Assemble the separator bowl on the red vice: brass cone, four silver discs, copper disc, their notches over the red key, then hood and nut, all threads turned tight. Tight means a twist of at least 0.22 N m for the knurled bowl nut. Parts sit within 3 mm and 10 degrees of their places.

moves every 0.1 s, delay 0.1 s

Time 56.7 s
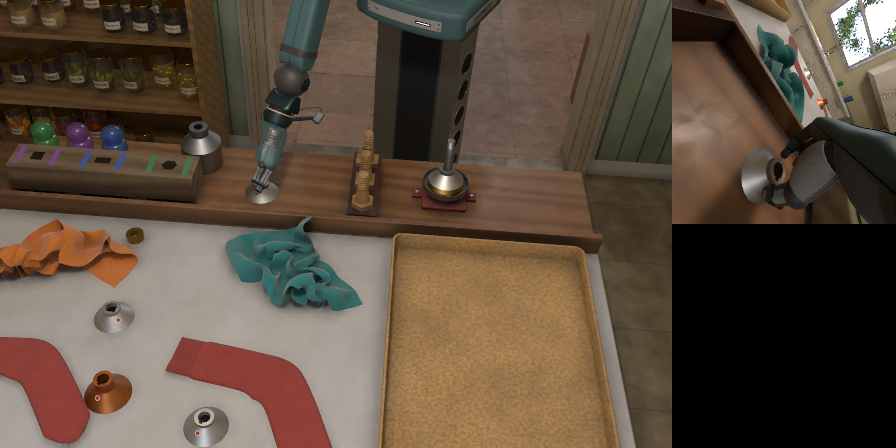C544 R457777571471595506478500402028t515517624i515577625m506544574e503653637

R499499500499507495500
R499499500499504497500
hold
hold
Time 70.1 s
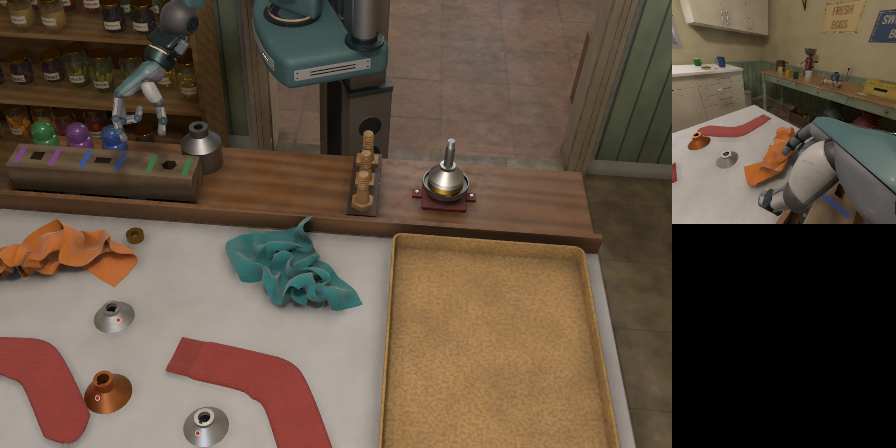C544 R404726547517580443404500472039t515510624i516583626m507543574e453617631

R501500500 B517500550
R501500500 B520500558
B522501567
R500500499 B524501575
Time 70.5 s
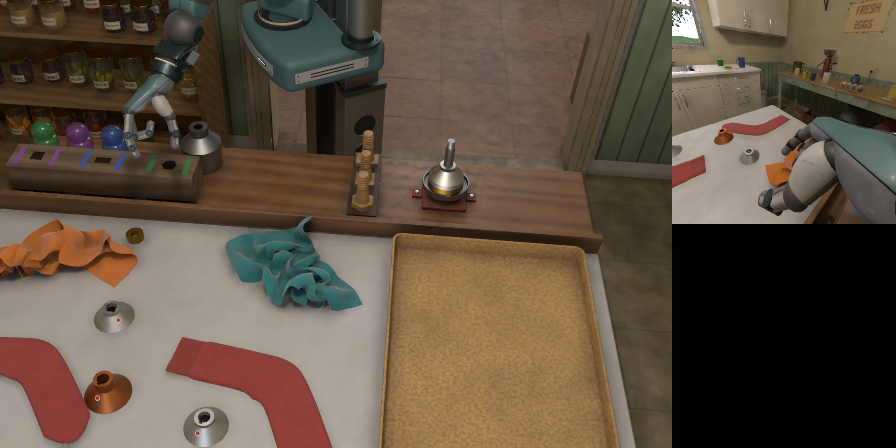C544 R414726533525580446409500459039t515510624i516583626m507543574e451617623

B526501580
R501500500 B528502584
B529502588
B529502588
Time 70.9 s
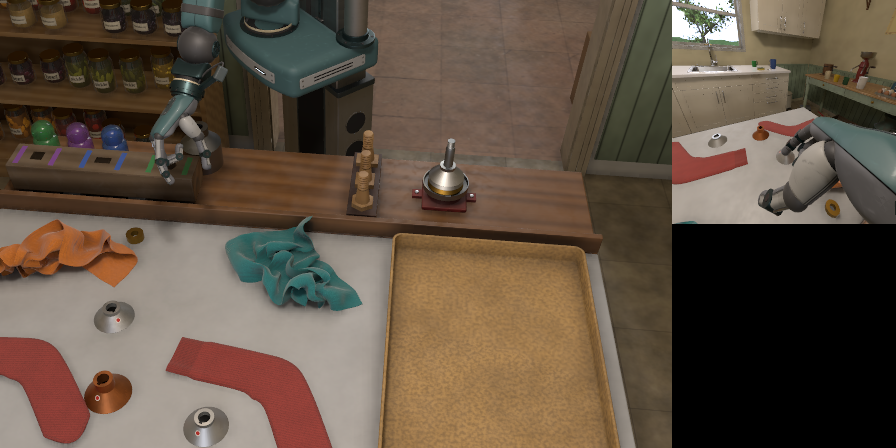C544 R435726516536580453420501439039t515510624i516583626m507543574e451617611

B529502588
B529503587
B528503584
B527502579
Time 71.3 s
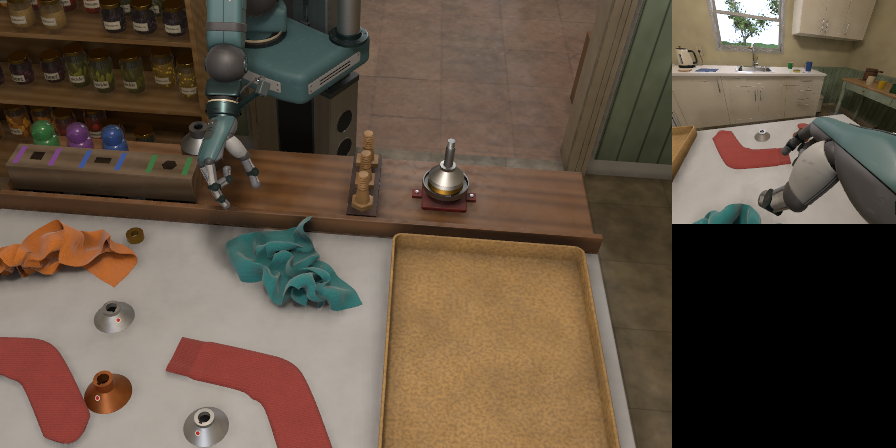C544 R462726502547580463438501422039t515510624i516583626m507543574e454617599

B525502572
B523502567
B520502559
R500500500 B517502549
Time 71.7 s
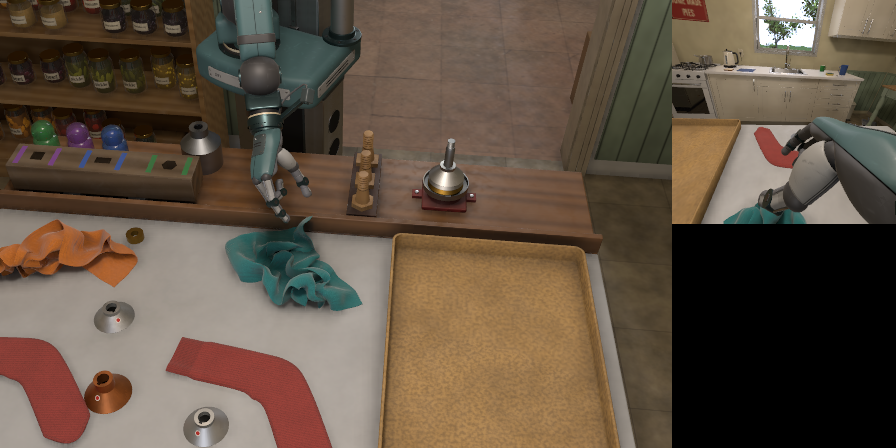C544 R483726497553580472453501412039t515510624i516583626m507543574e457617592

R499499500499500500500 B514501539
B511501529
B507501519
B503501509
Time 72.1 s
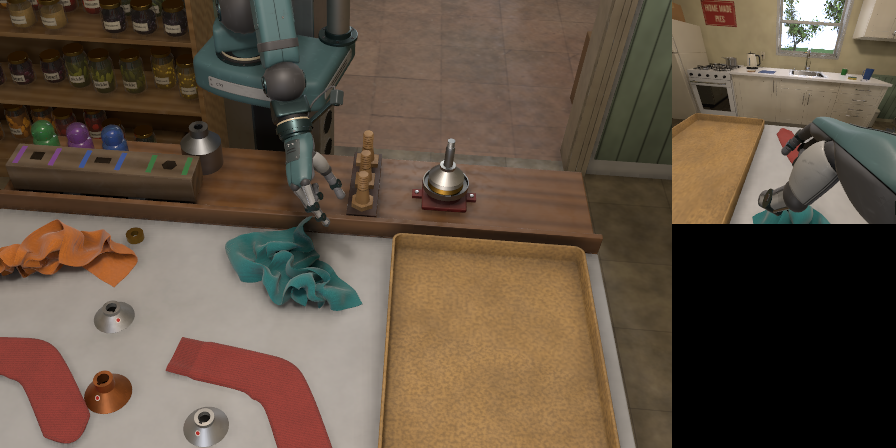C544 R498726495556580479465500406039t515510624i516583626m507543574e460617586

R499500501
hold
hold
hold
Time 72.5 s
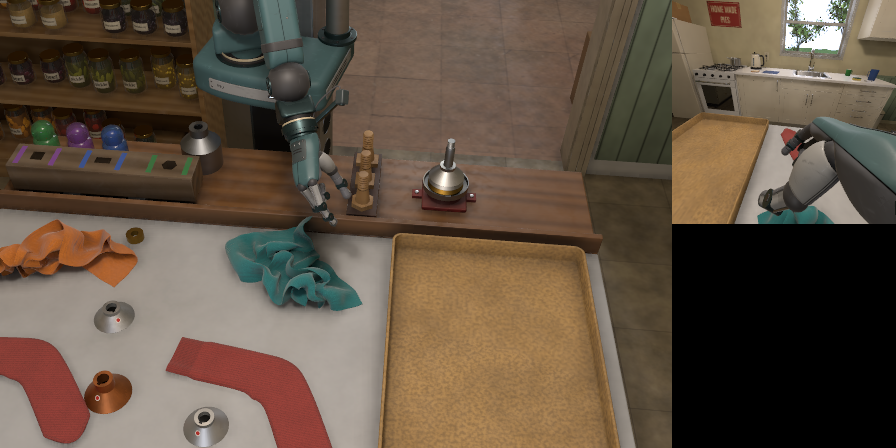C544 R499726495556580479465500406039t515510624i516583626m507543574e460617586

hold
R487505493500503500500t500501500i500499500 B500500500
R473511485500506501500t500505500i500495500m500500499
R461517480501508501500t500503500i500497500m499500500
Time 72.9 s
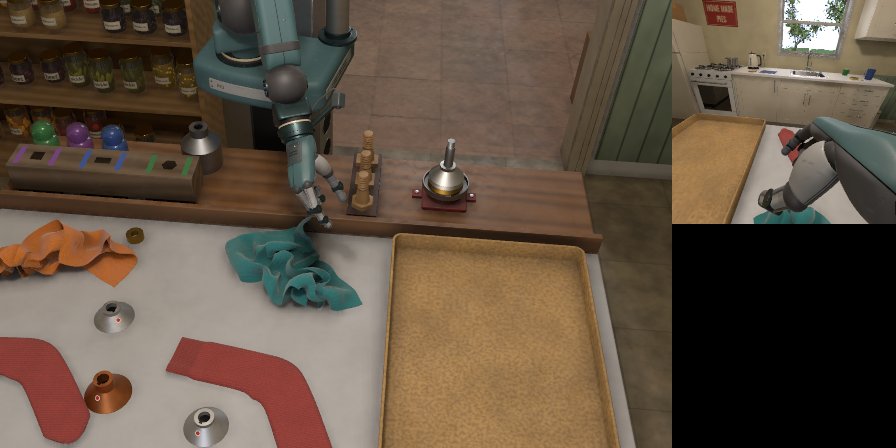C544 R496728493555580478463500407038t515510624i516583626m507543574e460617585

R453519478501510502500t500504500i500497500
R448520479501511502500t499500500i500501500
R445520480501511502500t500499500
R444520482500511502500t500499500
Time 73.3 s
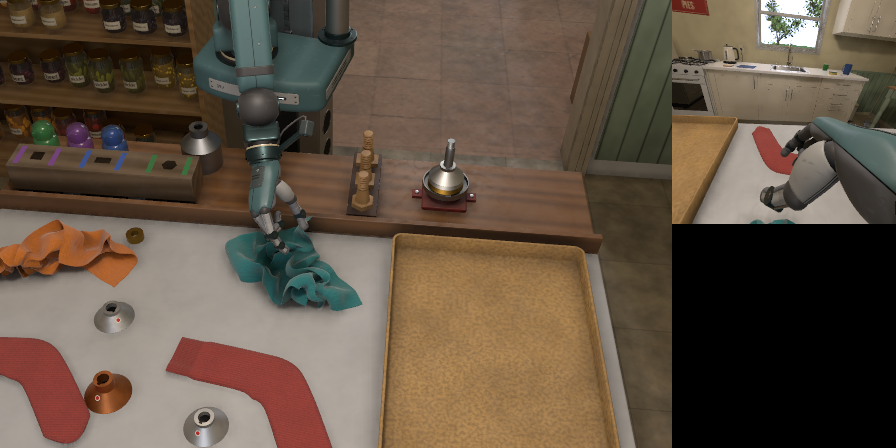C544 R473737483549582471448500414034t515513625i516581626m506543574e455622573

R443520485500511502500
R442520488501511502500
R441520490501511502500
R441519492501511502500
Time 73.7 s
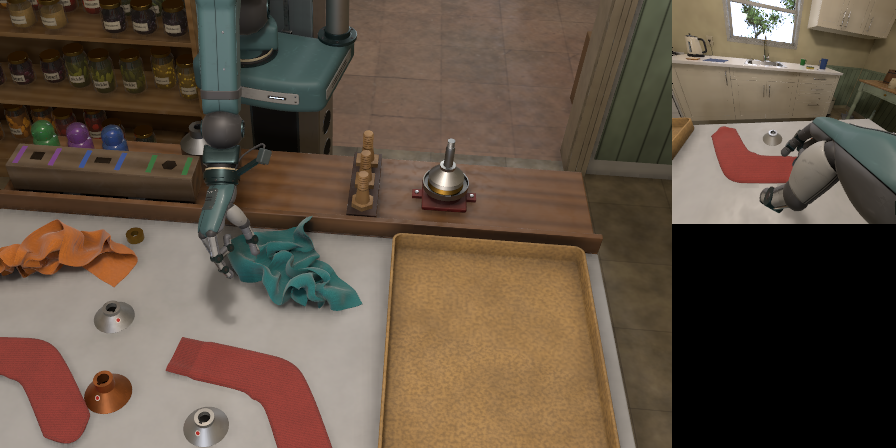C544 R450745478542583465436500423034t515513624i516581626m506543574e447628565

R441519495501510502500
R441519498501510502500
R441519501501510501500
R440520504501511501500
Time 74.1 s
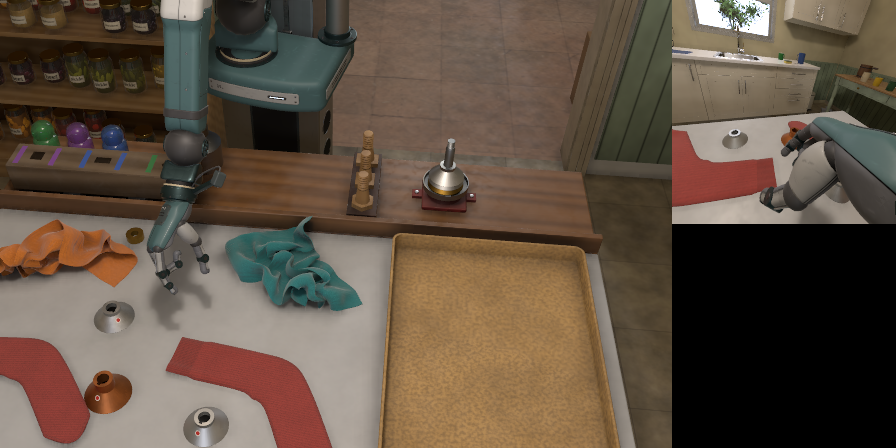C544 R429753476536585461426500432034t515513624i516581626m506543574e439632561

R441519505501510501500
R442519508501510502500
R443519510501510502500
R451521511501508501500
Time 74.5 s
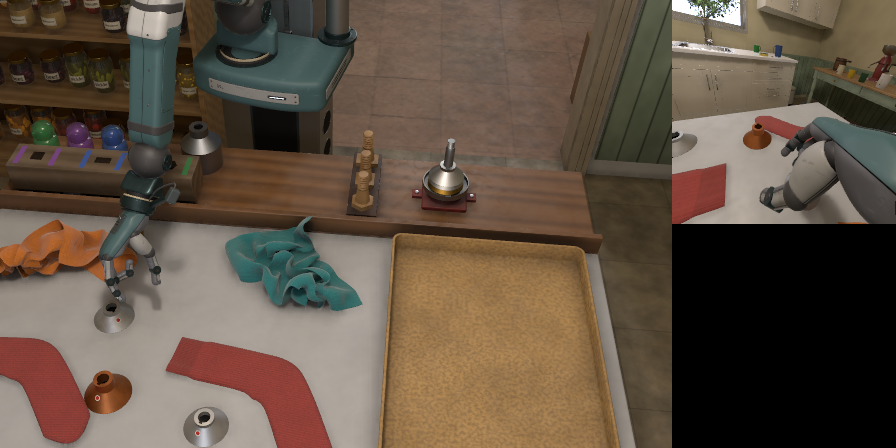C544 R404761478529586457417500444034t515513624i516581626m506543574e428639557

R462523510501506501500
R476523506501504501500
R489521503
R496514502
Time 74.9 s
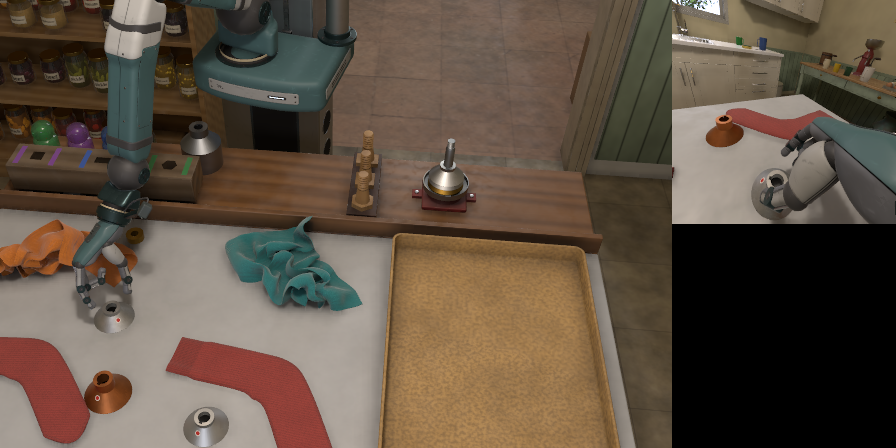C544 R391772481525587457413500451034t515513624i516581626m506543574e418648554

hold
hold
hold
R500504500t500505500i499495500
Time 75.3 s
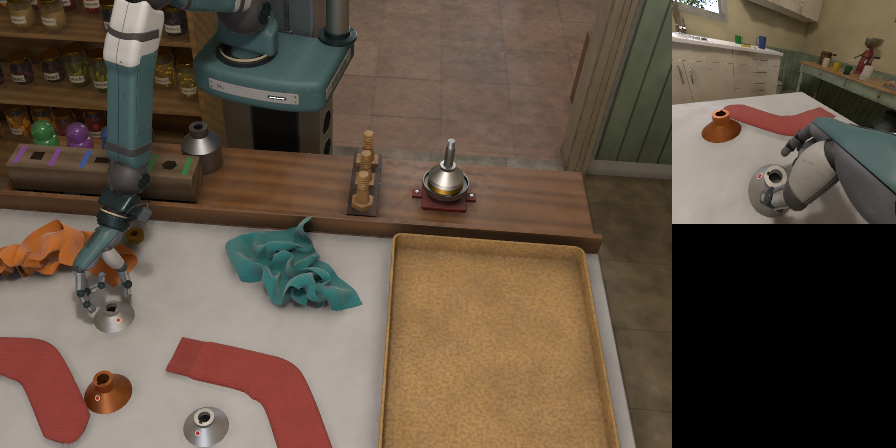C544 R390773482524587457413500451034t515513624i516581626m506543574e418649553

R500508500
R500510500t500505500i500495500
R500510500t500504500i500494500
R500506500t500504500i500494500
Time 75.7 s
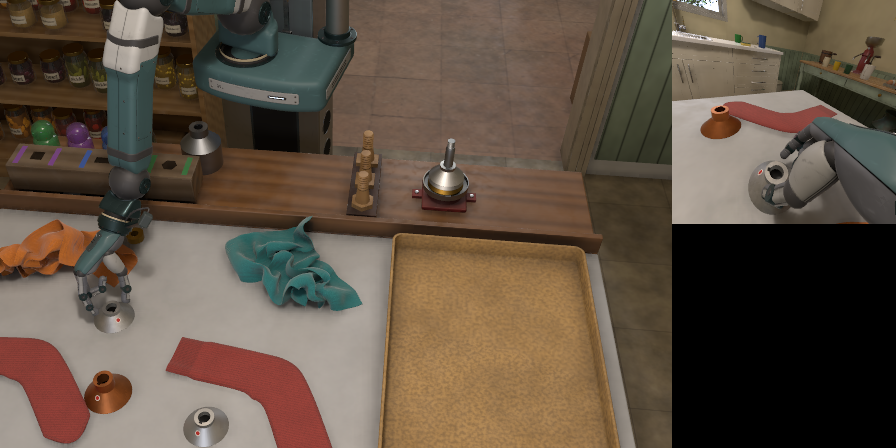C544 R390777482524587457413500451026t515518625i515575626m506543574e417652552

Rt500504500i500494500
R500500500t500504500i500494500
Rt500504500i500493500
Rt500505500i500493500
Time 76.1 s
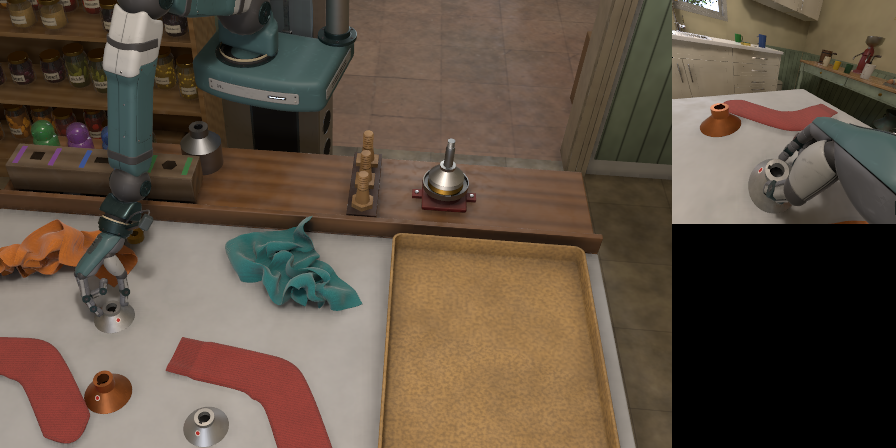C544 R390778482524587457413500451019t515522625i515569626m506543574e417652551

Rt500502499i500496499
Rt500506499i500494498m501500498
R500500500501499500500m501500497
R500499498506493504500t501508499i501493499m500500497
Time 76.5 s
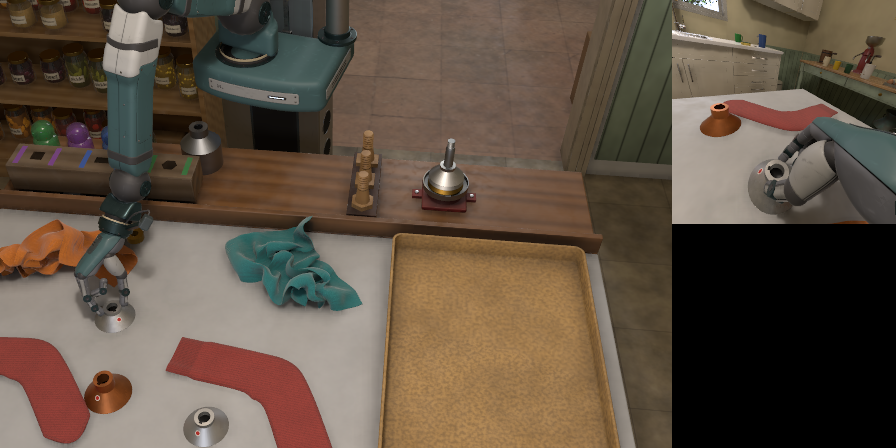C544 R390778482525587457413500450017t515523625i515567626m506543572e417652551

R500499497512486508500m500500497
R501498496514482511500
R502498497514480512500t500507499i501493498m500500497
R502499497513479513500
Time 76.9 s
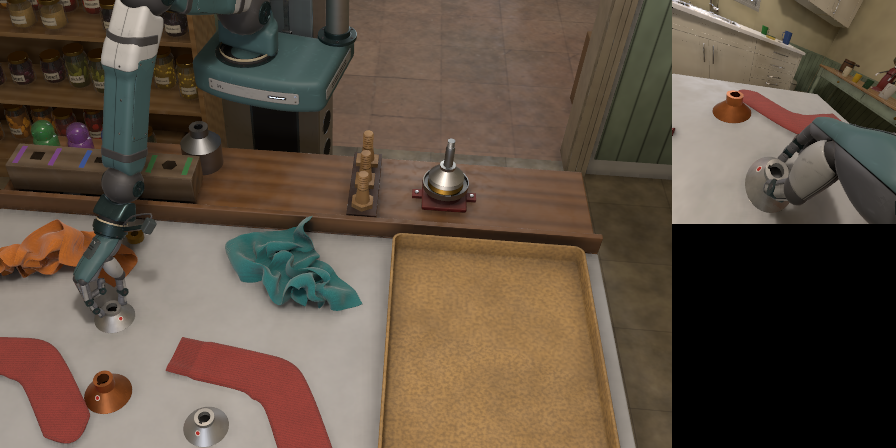C544 R391777481520595477425499434017t516523625i515567626m506543569e417651552

R502499497511478513500
R502499497510478514500m500501498
R503499498508477514500
R503500499507477514500
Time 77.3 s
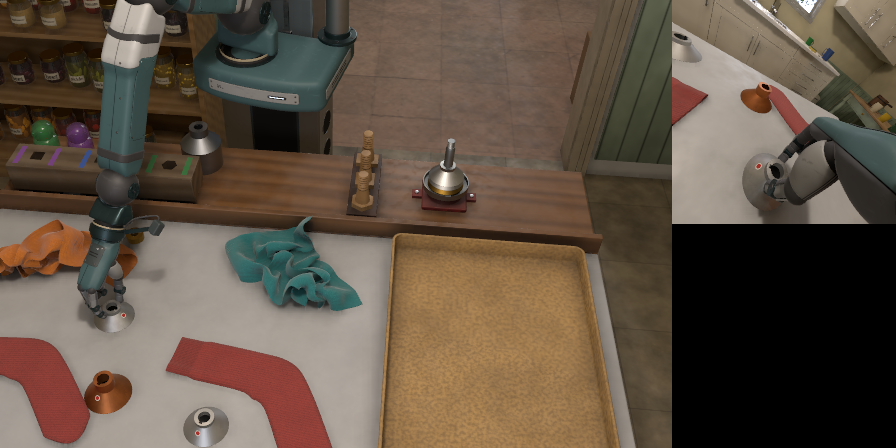C544 R391777481502600498455500411017t515523625i515567626m506544566e419650551

R503500499506478514500
R503500499504482512500
R502500500502487509500
R501500500501493505500
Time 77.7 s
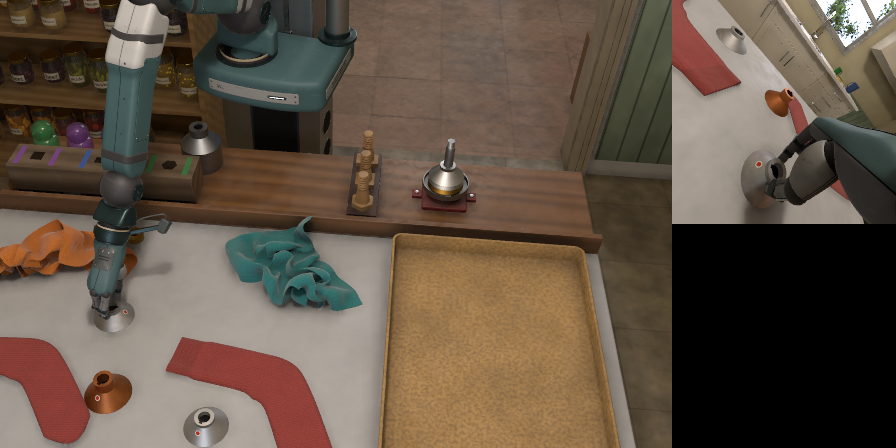C544 R391777481484599503480500402017t515523625i515566626m506544566e421650551

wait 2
R500500500500500500500
Rt500505499i500496499
Rt500502500i500498500
Rt500499500i500501500
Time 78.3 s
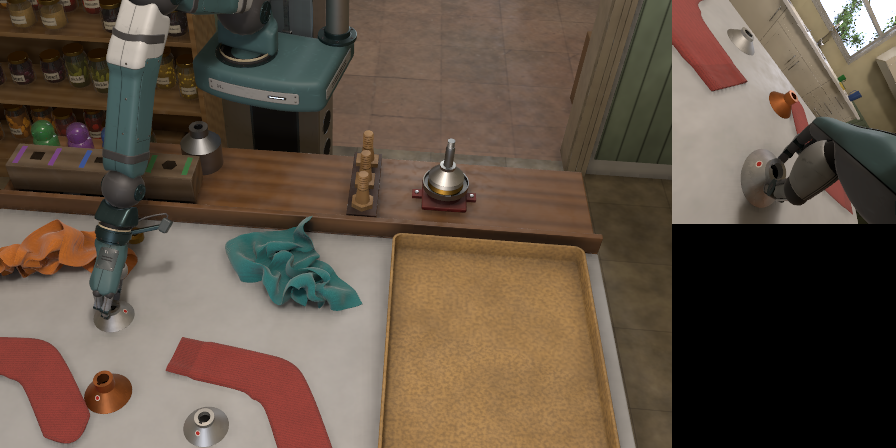C544 R391777481482598503482500402018t515523625i515567626m506544566e421650551

Rt500497500i500503500
Rt500495500i500505500
Rt500492500i500510500m500500502
Rt500496500i500508500m500499505
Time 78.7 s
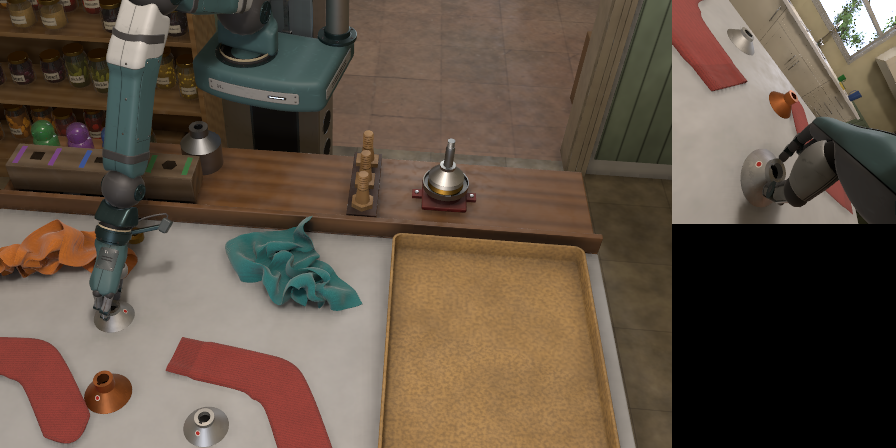C544 R391777481482598503482500402026t515518625i515573626m506544567e421650551

Ri500504500m500500506
Rm500500505
Rm500500503
hold
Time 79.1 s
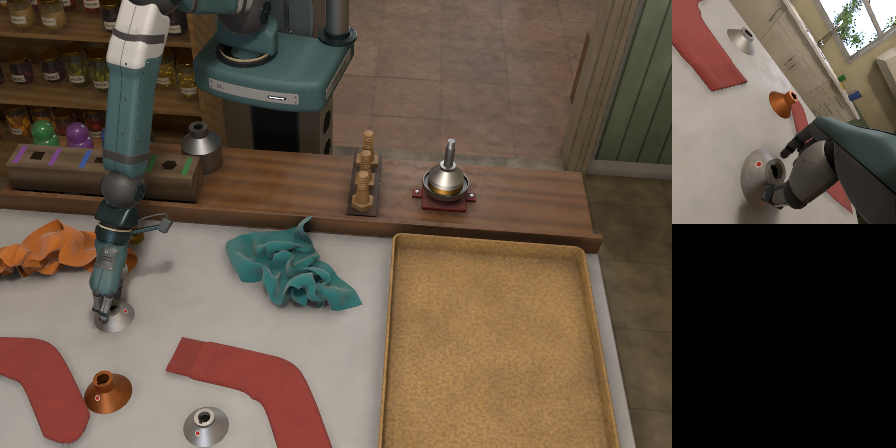C544 R391777481482598503482500402030t515516625i515577626m506544573e421650551

Rm500500501
R500500500500501499500
R499500500498510493500
R497500501496519487500
R496500501494525483500
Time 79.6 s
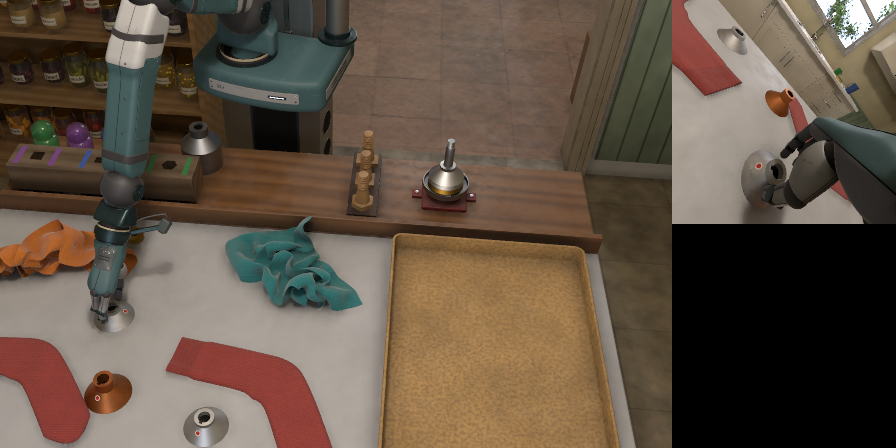C544 R391777481489599503473500404030t515516625i515577626m506544574e421650551

R496500502492528482500
R497500503489528483500
R497500503487528483500
R498501504485527484500
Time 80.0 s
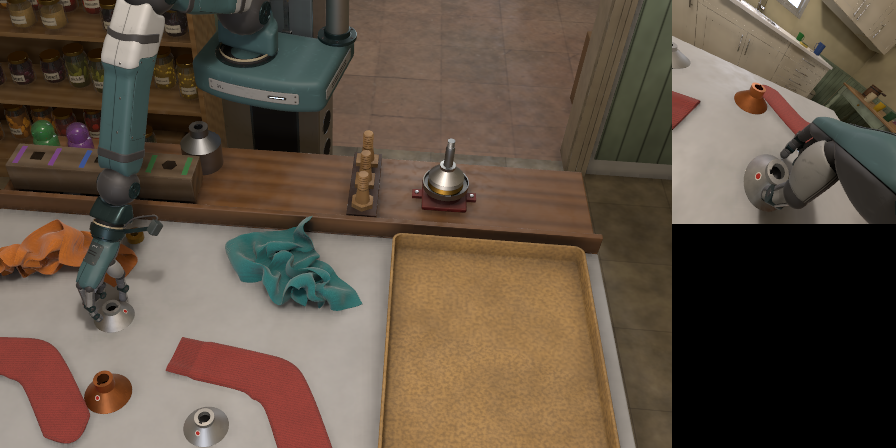C544 R391777481514598488437499423030t515516625i515577626m506544574e419650552

R498502504484525485500
R498502504485520488500
R499501503488514492500
R500501502493507496500
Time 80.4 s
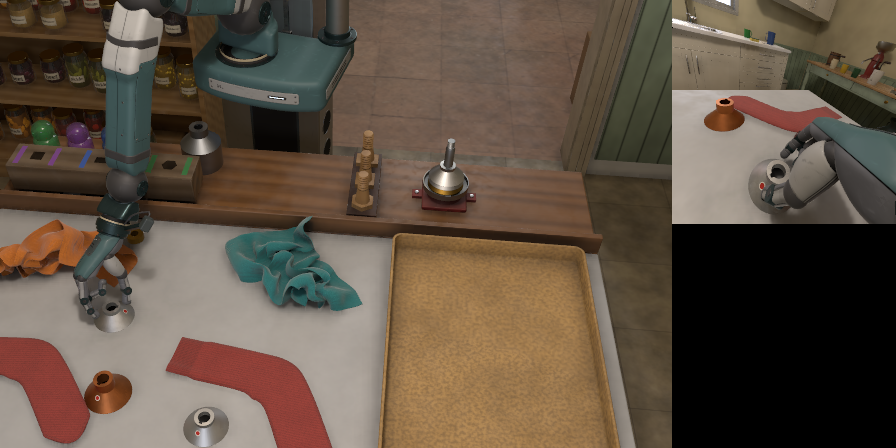C544 R390777481524588459414500449030t515516625i515577626m506544574e417652551

hold
hold
hold
R499500501t500506500i500494500
hold
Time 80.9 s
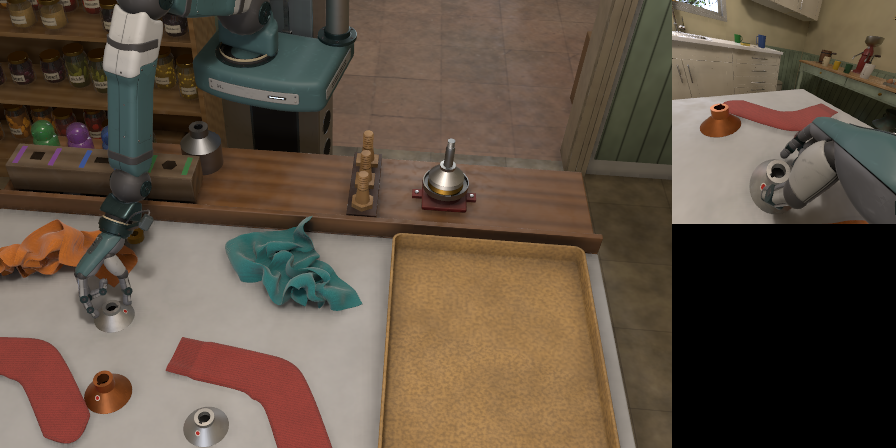C544 R390778482524587456413500451029t515516625i515577626m506544574e417652551

R500500501t500506500i500493500
Rt500506500i500493500
Rt500506500i500493500
Rt500506499
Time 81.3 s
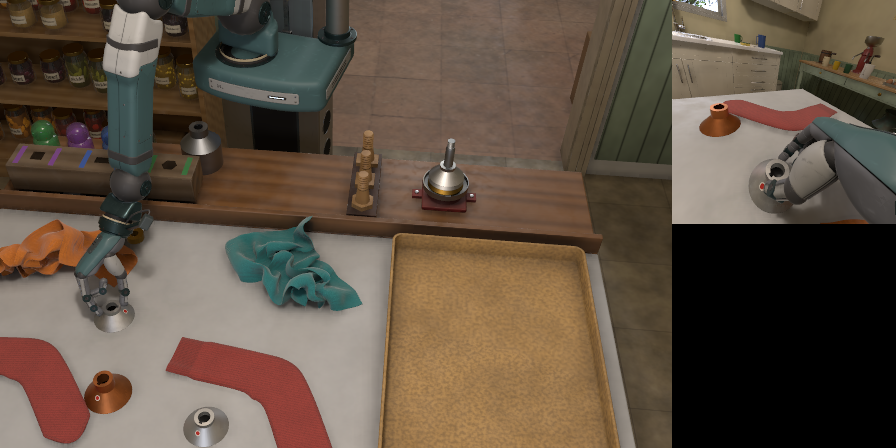C544 R390778482524587456413500451018t515523625i515569626m506544574e416652551

Rt500504499i500495499
Rt500508498i501491497m500500497
Rt501508498i502490497
Rt501511498i501490498m500500497
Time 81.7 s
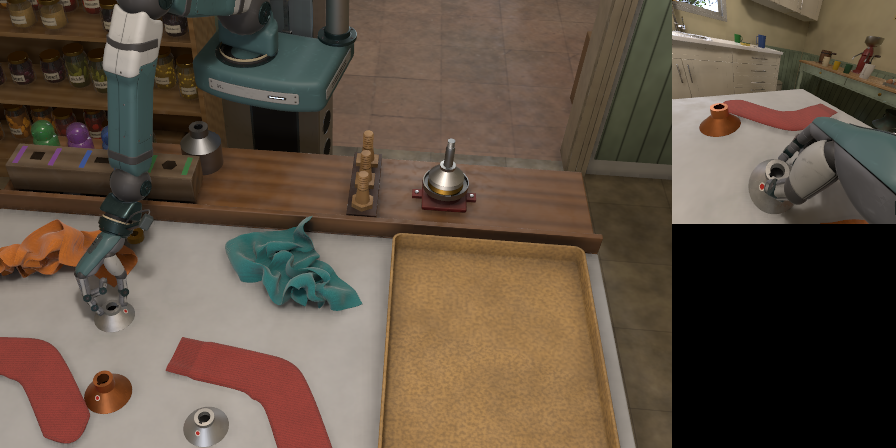C544 R390778482524587456413500451016t515524625i515567625m507544572e416652551

Rm500500497
R500500500499501499500t501510498m500500497
R500500501495505497500
R500500502491508495500m500500497
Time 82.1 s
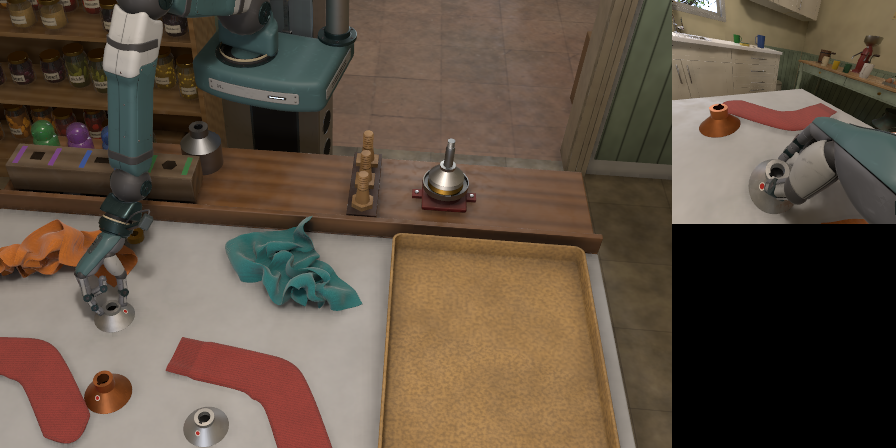C544 R390778482525585453411500454016t515524625i515567626m507544568e416653551

R499499502493506497500
R499498501m500500497
R500495500
R503491499500500500500t500510498i502490497m500500497
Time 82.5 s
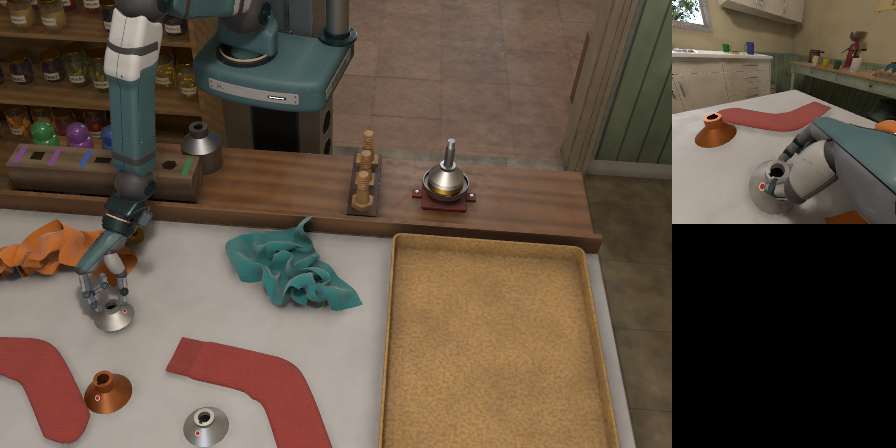C544 R390776482524581447409500458016t515524625i515567626m507544565e416653551

R510485497500498500500
R520482495500496500500
R534484491500493500500
R546488489500491500500
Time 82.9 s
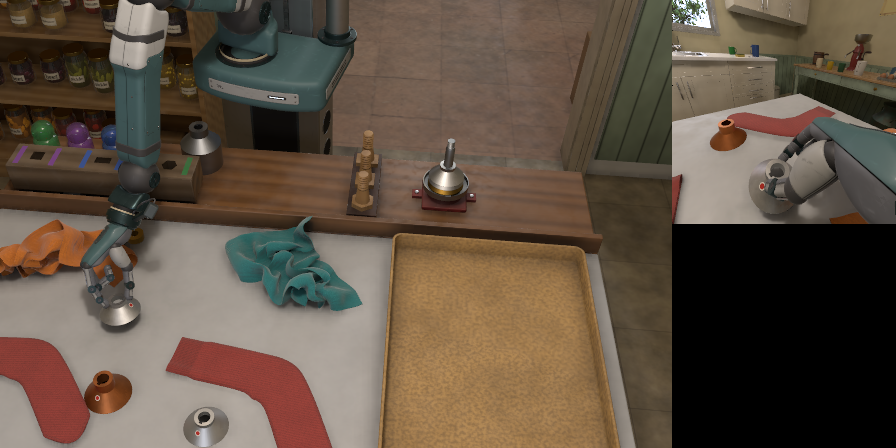C544 R399770480527581448412500453016t515524625i515567626m507544563e421647552

R555490489500489500500
R560490490500488500500
R563489493500488500500
R563489496500488499500
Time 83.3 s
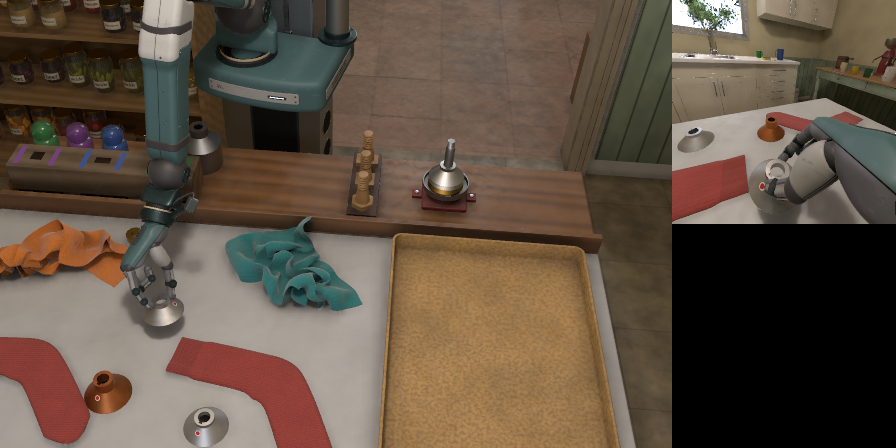C544 R423766476536581453421499439016t515524625i515567625m507544563e433643552

R564488498500488499500
R564489501500487500500
R563489504500487500500
R563488507500487499500
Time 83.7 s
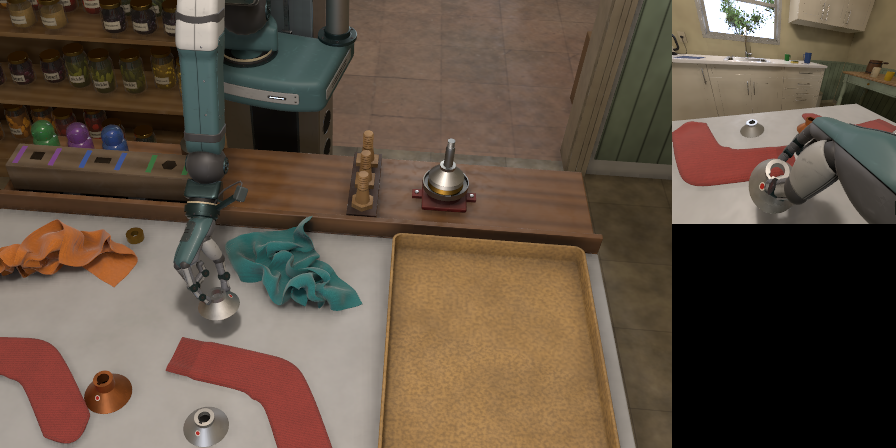C544 R449761477543581461433499425016t515524625i515567625m507544563e446639553

R563488510500487499500
R562488513500487500500
R561489516500487500500
R561489520500487499500
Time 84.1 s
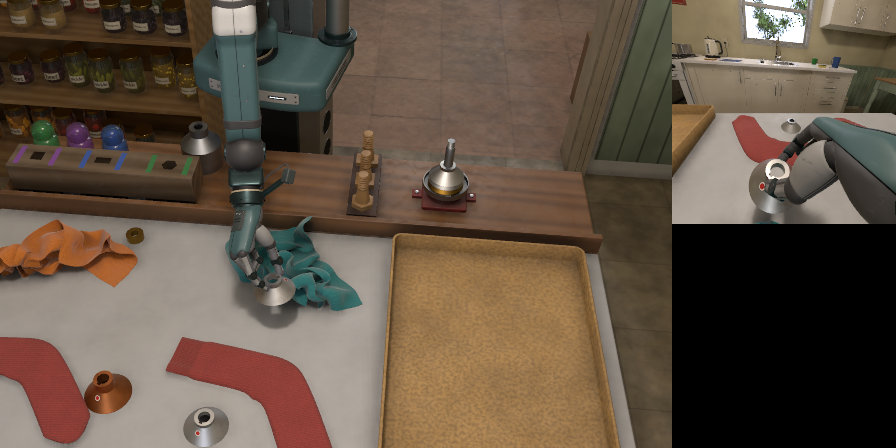C544 R472756481549581468447499415016t515524625i515567625m507544563e454635557

R560488523500487499500
R559488525500487499500
R557488527500487500500
R556488531501487500500
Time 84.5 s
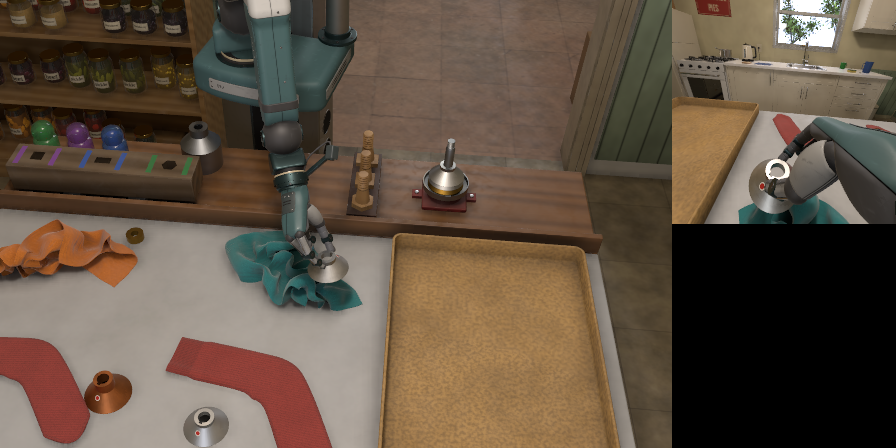C544 R496752491555581478463499407016t515524625i515567625m507544563e464631563

R554488534501487500500
R552488536500487499500
R551488539500486499500
R549487541500486500500
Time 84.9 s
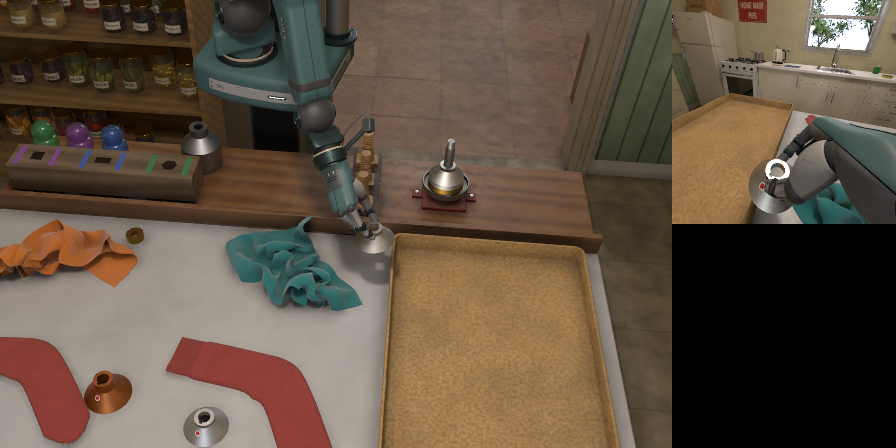C544 R518746505558581489482500402016t515524625i515567625m507544563e472627572

R546487543500486500500
R544487545500486499500
R542488548501486499500
R539488551501486500500
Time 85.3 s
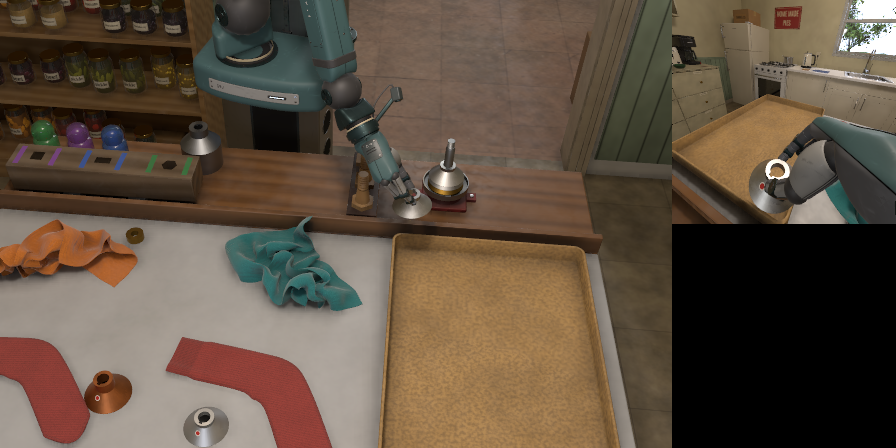C544 R539741526559581502505500400016t515524625i515567625m507544563e478622584

R536487553501486500500
R533487554500486499500
R530487554500486499500
R527488553501487500500
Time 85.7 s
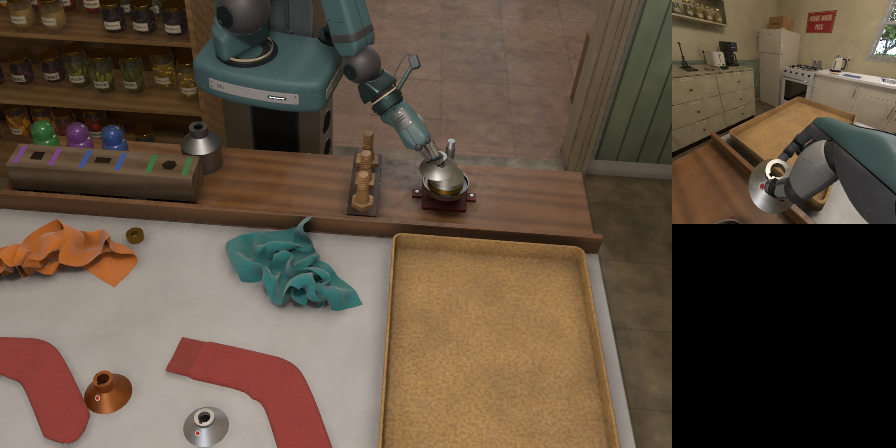C544 R552735548557581514525499403016t515524625i515567625m507544563e479618595

R522489547501488500500
R516492539500490500500
R510499527500494499500
R506505516501497499500
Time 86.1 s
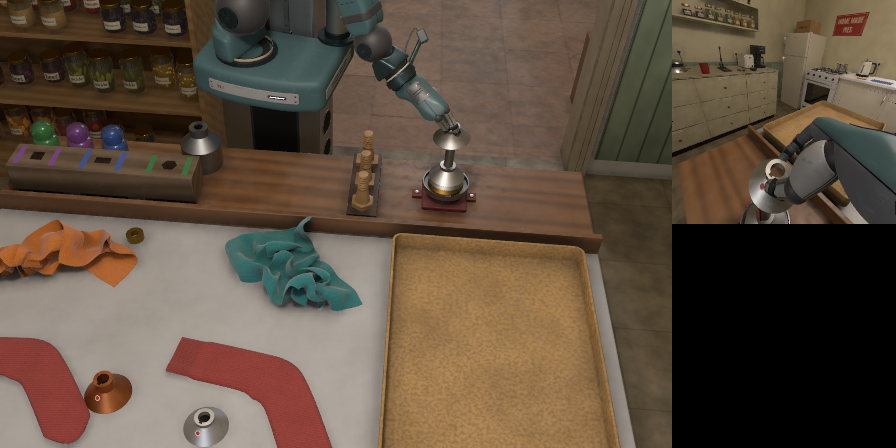C544 R559732565554581522538500408016t515524625i515567625m507544563e478616601

R503505508501498500500
hold
hold
hold
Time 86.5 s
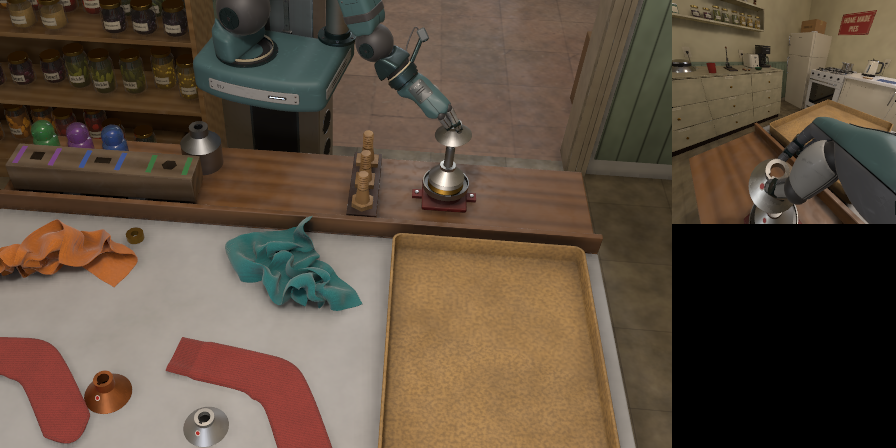C544 R560734567554581523539500408016t515524625i515567625m507544563e479617601

R500508500
R500515500
R500517499
R500515499
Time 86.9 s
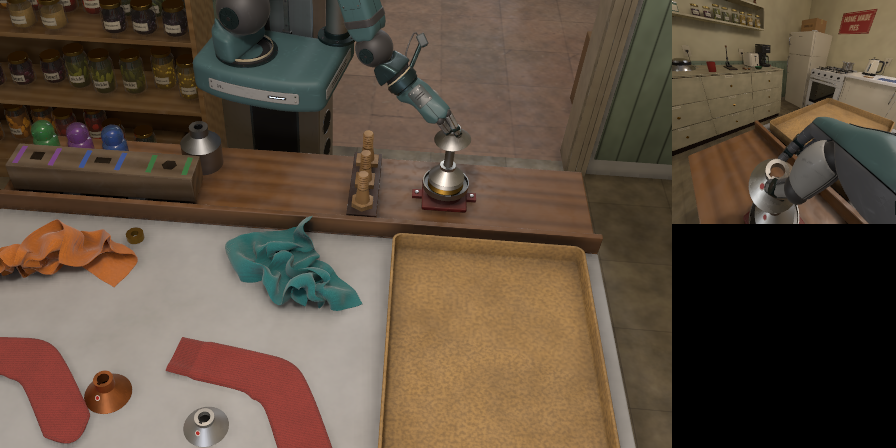C544 R560739567554581523539500408016t515524625i515567625m507544563e483619599

R499514500
R499513500
R499512500500500500500
R500512500
